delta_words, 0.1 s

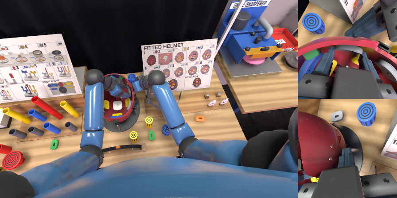R -85 685 446, -53 79 30, 77 31 55, 0. L -129 690 429, 44 86 24, 44 3 -90, 59. Base. Head -8 61. Camera 805, 0 88 48, 100 0 0

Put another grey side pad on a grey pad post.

R left 9 near 4 tipnear 1 ccw 1 tipleft 1 L right 13 down 4 away 5 tipright 1 close 10 B500500500 E500500
